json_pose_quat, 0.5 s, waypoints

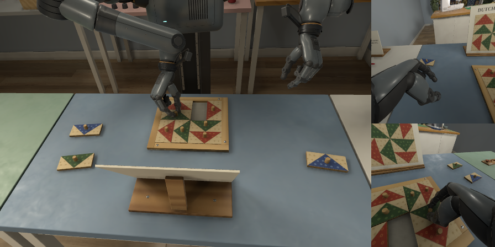R 427 -55 27, 26 36 -90, 61 -78 -13, 2, tips 16 33 123, 24 57 124, 6 44 68, -13 41 61. L 432 308 132, 5 -45 -89, -94 -33 11, 15, tips 17 -25 124, 25 -68 125, 6 -43 75, -13 -40 66. Camera 1103 20 620, -72 -4 -69, 1 100 -7
{"right": {"position": [0.427, -0.055, 0.027], "rotation": [0.132, -0.925, -0.305, -0.184], "gripper": 0.002, "thumb": [0.016, 0.033, 0.123], "index": [0.024, 0.057, 0.124], "middle": [0.006, 0.044, 0.068], "ring": [-0.013, 0.041, 0.061]}, "left": {"position": [0.432, 0.308, 0.132], "rotation": [0.177, 0.801, -0.551, 0.154], "gripper": 0.015, "thumb": [0.017, -0.025, 0.124], "index": [0.025, -0.068, 0.125], "middle": [0.006, -0.043, 0.075], "ring": [-0.013, -0.040, 0.066]}}

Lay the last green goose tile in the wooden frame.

{"right": {"position": [0.447, -0.090, 0.072], "rotation": [0.117, -0.943, -0.241, -0.198], "gripper": 0.014, "thumb": [0.016, 0.025, 0.123], "index": [0.026, 0.067, 0.124], "middle": [0.006, 0.044, 0.073], "ring": [-0.013, 0.040, 0.065]}, "left": {"thumb": [0.017, -0.024, 0.124], "index": [0.026, -0.069, 0.125], "middle": [0.006, -0.043, 0.074]}}
